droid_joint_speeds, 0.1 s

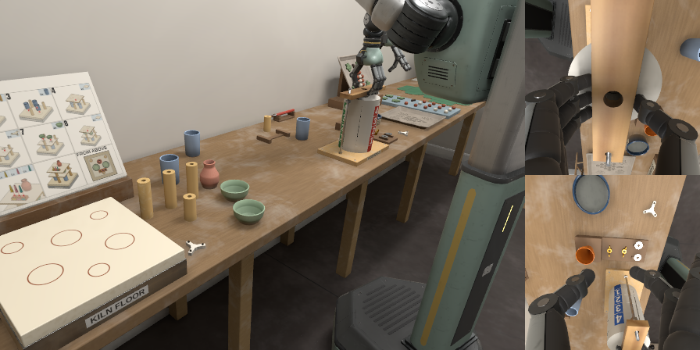R joints 129 37 -130 102 -70 27 -54, 542 -255 285, 0 0 -100, -92 -39 0, 42, tips 0 -31 145, 23 98 133, 0 29 147, -23 100 132. L joints 119 10 -108 115 -66 21 29, 405 -5 245, -3 0 -100, 97 25 -2, 44, tips 0 32 145, 23 -30 147, 0 -30 147, -23 -30 146. Torso joints 755. Base. Camera -524 1062 536, 74 -51 -44, -54 -84 5

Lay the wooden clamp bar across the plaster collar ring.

[0.00, 0.00, 0.00, 0.00, 0.00, 0.00, 0.00, 0.66, 0.000, 0.000, 0.000, 0.000, 0.000, 0.000, 0.000, 0.000, 0.000, 0.000, 0.000, 0.000, -0.06, -0.02, -0.03, 0.00, 0.02, -0.07, 0.02, 0.77, 0.000, 0.000, 0.000, 0.000, 0.000, 0.000, 0.000, 0.000, 0.000, 0.000, 0.000, 0.000, 0.000, 0.000, 0.000, 0.00]
